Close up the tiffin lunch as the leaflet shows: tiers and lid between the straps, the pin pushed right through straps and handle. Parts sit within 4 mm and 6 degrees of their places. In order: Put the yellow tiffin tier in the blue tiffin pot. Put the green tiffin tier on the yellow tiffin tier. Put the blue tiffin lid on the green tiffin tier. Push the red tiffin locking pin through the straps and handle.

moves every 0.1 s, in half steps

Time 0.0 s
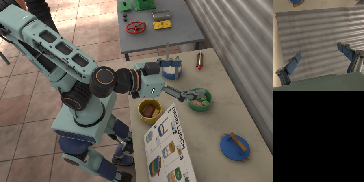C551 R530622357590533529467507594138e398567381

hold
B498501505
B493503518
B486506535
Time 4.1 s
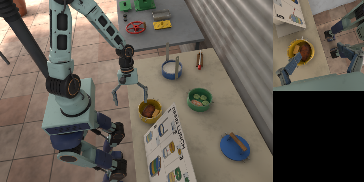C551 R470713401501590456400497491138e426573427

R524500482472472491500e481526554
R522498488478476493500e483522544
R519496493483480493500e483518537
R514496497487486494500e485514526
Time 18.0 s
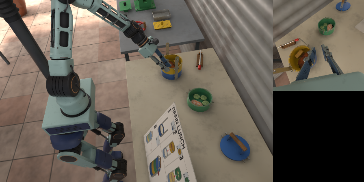C551 R521699448562575477466499406027e418584446

R519508407500480500500
R537512412500480500500
R554516419500482500500
R569518421500482500500e561542531
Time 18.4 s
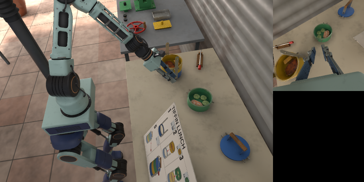C551 R528701429564576487481499402027e421586447

R576520426501480498500e578552528
R578520427501480498500e591552515
R579518428501480498500e598550498
R579520425500480500500e603550482
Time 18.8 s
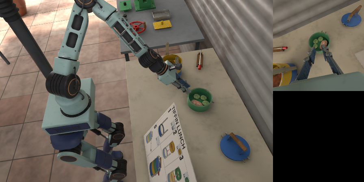C551 R544706413565576497496499400027e441596450

R573518431501482498500e597544471
R562514443501484498500e583536466
R549512456501486498500e566530470
R534508470500492500500e543522478
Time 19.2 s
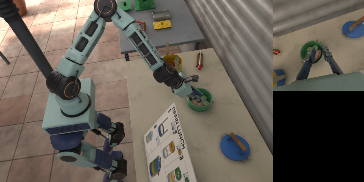C551 R558710399565576506509500400027e459605443

R519504482500496500500
hold
hold
hold
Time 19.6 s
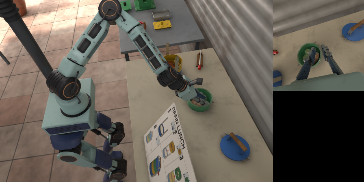C551 R560710397565576507511500401027e462606441

hold
R503506499
R503514499500502500500
R501524498498506499500
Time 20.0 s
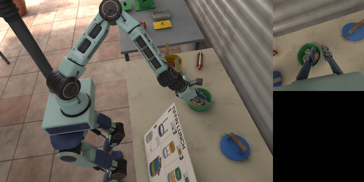C551 R561712397565576506510500401027e463607441

R500534500498506499500
R499542502498506499500
R499544497498506499500e508540520
R500538500498506499500e508538517
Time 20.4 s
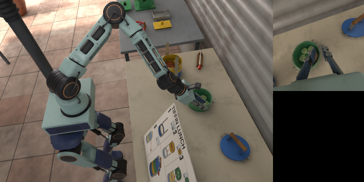C551 R561720397565576502506498400027e465614445

R500528500e507528512
R500518500e504514505
R500510500e503510502
R500504500
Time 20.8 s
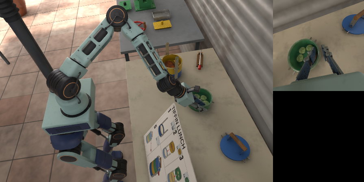C551 R561725397566575501504498400027e466618446

hold
hold
R500500500500500500472
hold
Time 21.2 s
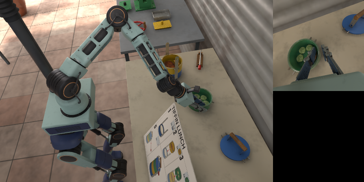C551 R561725397566575501504498400023e466619447

hold
hold
hold
hold
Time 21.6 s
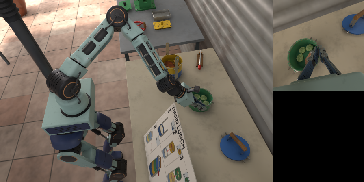C551 R561725397566575501504498400006e466619447

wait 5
R499500502
hold
hold
hold
Re503488488
Re507468471
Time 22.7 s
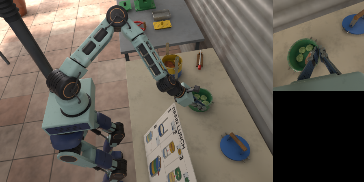C551 R561725397566575501504497400006e466618446

R502500501e512458457
Re511456455
R502498501e509462458
R499492502
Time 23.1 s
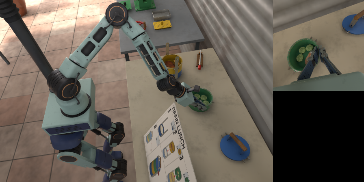C551 R561725397566575501504497400006e468610438

R499482502
R494470506
R489456512502502501500
R482440519502506501500
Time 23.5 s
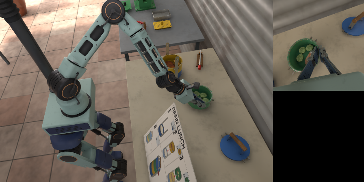C551 R560719398566576501503498400006e465603435

R474428528500508500500
R467420538500508500500e428426488
R463416545502510501500
R459414550502512501500
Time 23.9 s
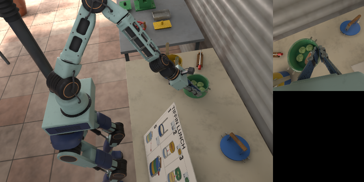C551 R553702406565576496497498400006e450586431

R457414550500512500500
R456412552500512500500
R457412553503512499500
R458414552503512499500
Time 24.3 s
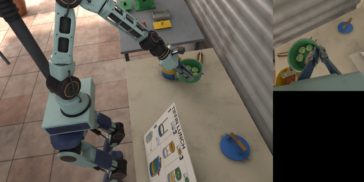C551 R544683417565575490487497401006e433572417

R458418556500512500500
R459430564500512500500
R462444571502512501500
R464460579502512501500
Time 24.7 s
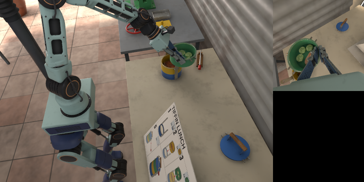C551 R535668430563576484478498403006e423567411

R465474588500514500500
R468488599500514500500
R468496606500512500500
R469500604500512500500
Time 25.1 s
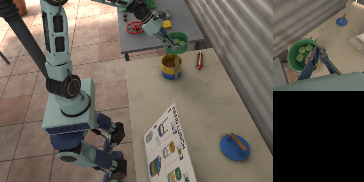C551 R527664451561576477468497405006e423570420

R473502602501512498500
R480506602503512499500
R493512597503510499500
R508518589501510498500
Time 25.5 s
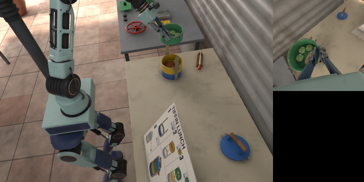C551 R523665473559576471459497409006e426578435

R517522583501510498500
R522524568501508498500
R524520550503506499500
R520512531
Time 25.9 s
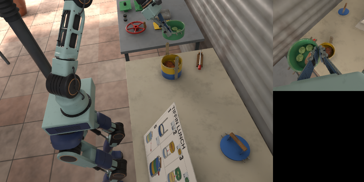C551 R528670488556575467452497412006e432591449

R512508518501502498500
R504502508
hold
hold
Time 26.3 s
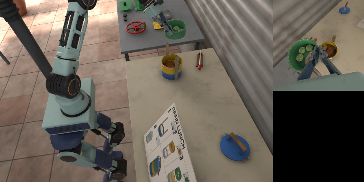C551 R529672491556575466451497413006e434594451

hold
hold
R498500489
R494500472
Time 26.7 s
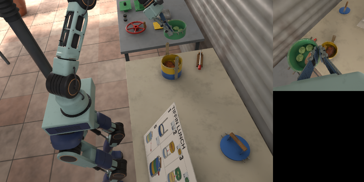C551 R529672490556575466451497413006e434593451

R488498449
R483500428
R478502413
R476504407499500502500
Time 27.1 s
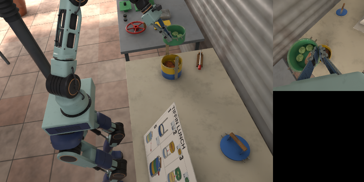C551 R526672476557575467452498412006e429584442

R478508418
R483512438
R492516466
R497520486
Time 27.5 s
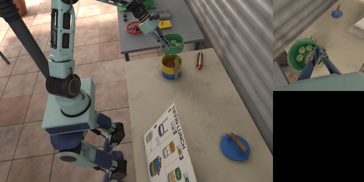C551 R522675462556575466452497412006e426578435

R499520494
R498516499
R499512502500500500500
R499508502
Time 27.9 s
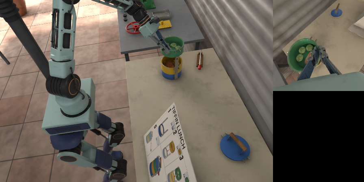C551 R522679461556575466452496412006e426579437

hold
hold
hold
R500504500
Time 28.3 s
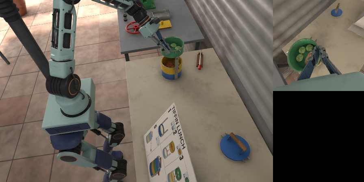C551 R522680461556575466452496412006e426579437

R500512500
R500526500
R500536500
R498546499
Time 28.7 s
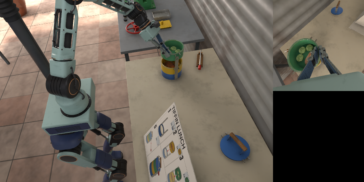C551 R522686461556575466452496412006e427581440

R500550500
R498552499
R500546500
R500536500
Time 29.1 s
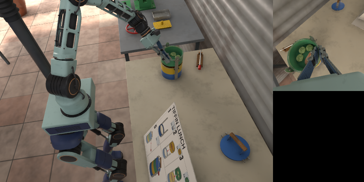C551 R522697461556575466452496412006e429586445

R498526499
R498516499
R500506500
hold
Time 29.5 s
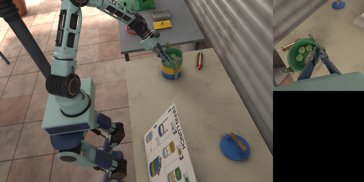C551 R522699461557575466452496412006e429588447

hold
R500500500500500500500
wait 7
R500500500500500500517
hold
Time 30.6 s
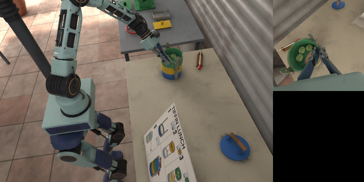C551 R522699461557575466452496412008e429588448

hold
hold
R500498500
R497494501
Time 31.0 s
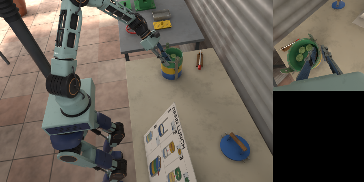C551 R522699461557575466452496412023e429588447

R496484502502500501500
R493466503
R491452499500502500521
R482444488503502499500
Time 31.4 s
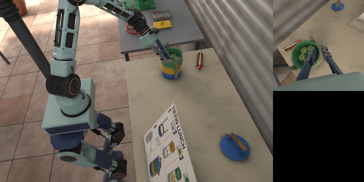C551 R521693461556575466452497413025e427584444

R476442472504504498500
R471446447507506497500
R475458430509508497500
R490470414509512497500
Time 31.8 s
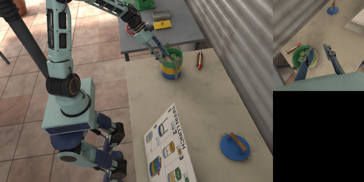C551 R515681451557576468448503414044e421574430

R511482408509512497500
R532492409512512496500
R548496407512512496500
R555500407511512495500
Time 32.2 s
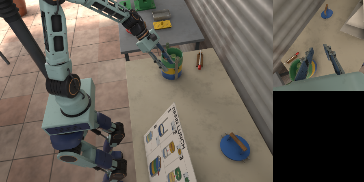C551 R521679431556577470441512420044e421569420

R555500407511512495500
R555498407512510496500
R556498405512510496500
R556500405512512496500
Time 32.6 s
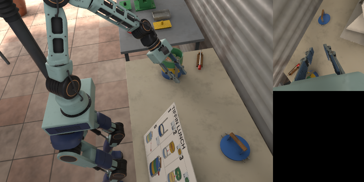C551 R533679410556578472435520426044e427569415

R557504408511512495500
R559510412511510495500
R560518417511510495500
R565530421512512496500
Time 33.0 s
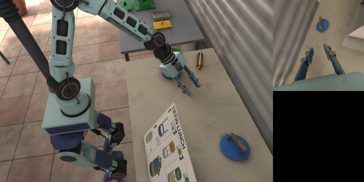C551 R545681390556579474430528434044e437571410

R566538426512512496500
R566544426512510496500
R567546429511510495500
R567546429511510495500
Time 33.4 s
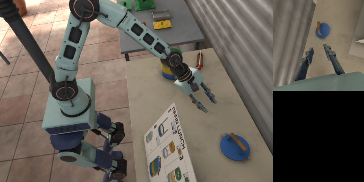C551 R559691374555580476425535443044e454578402

R568548430512510496500
R569546429512512496500
R567546432512510496500
R560542439512510496500
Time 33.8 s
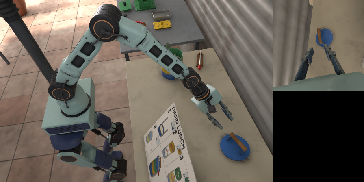C551 R574701358555581478422541453044e469589387

R550536447509508497500
R538524465507504497500
R523516480504502498500
R510506492501502498500
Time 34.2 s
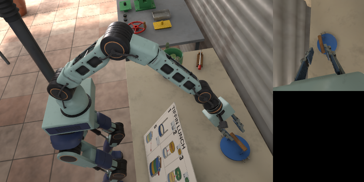C551 R582707348555581480420544459044e475597377

hold
hold
hold
R503506499
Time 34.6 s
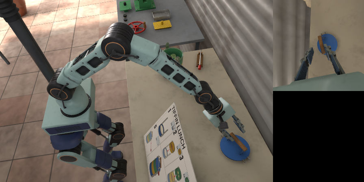C551 R583707348555581480420545460044e476597377

R504514498
R507524493497502501500
R509534489494504501500
R511540491
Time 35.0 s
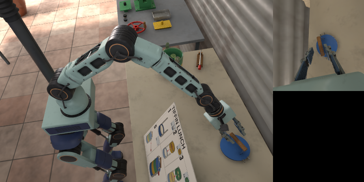C551 R584712347555581478419543460044e479601379

R512538489497502501500
R511530491497502501500
R511524495
R508516496
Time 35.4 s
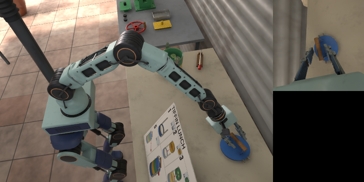C551 R587719345554581476419542460044e483607380

R504510498
hold
hold
R500500500500500500460
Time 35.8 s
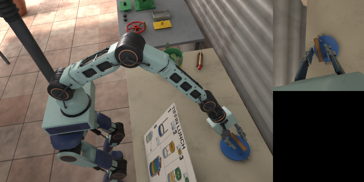C551 R587721345554581476419542460044e484608380

R500500500500500500460
R500500500500500500460
R500500500500500500464
hold
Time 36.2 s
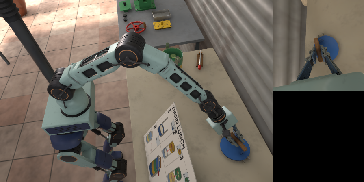C551 R587721345554581476419542460017e484608380

hold
hold
hold
R500492500
R499482502
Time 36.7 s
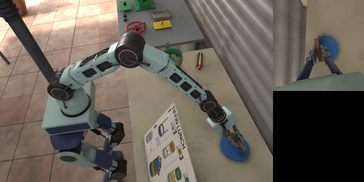C551 R587720345554581476419542460016e483608380

R498468511
R493458524500502500500
R488452547
R484452567e475460548
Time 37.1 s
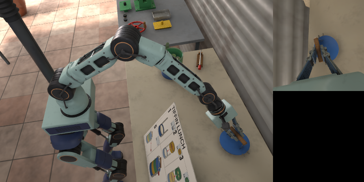C551 R586712350554581476419542460016e480602384

R478454584499502502500e472460560
R475456591499504502500
R474456600
R475458599500504500500
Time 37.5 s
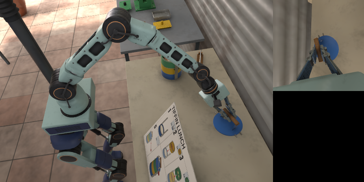C551 R581702370553581474418542462016e473594399

R475458599
R473458598501502503500
R473458598501502503500
R474460596500504500500
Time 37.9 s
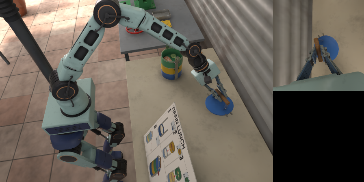C551 R575693392552581474417542464016e465588412

R475460599
R475456599500502500500e464488539
R475458594499502502500e470490530
R475458599500502500500
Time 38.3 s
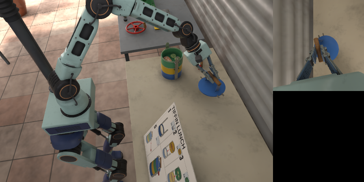C551 R570683413552581472416542465016e457586422

R475458599500504500500
R476458597
R476460597
R474460596500502500500
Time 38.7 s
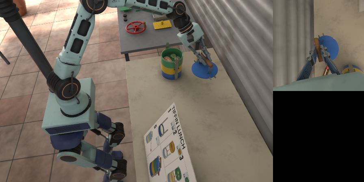C551 R565674434552581471416542467016e451586429

R475462599
R474468600500504500500
R473478602
R474488603500502500500
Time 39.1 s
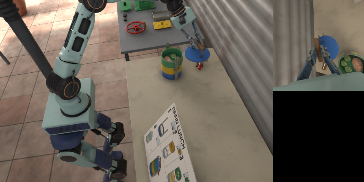C551 R559667457551581470415542469016e448589437

R474494603500502500500
R475500601500502500500
R477500593
R479500582500502500500
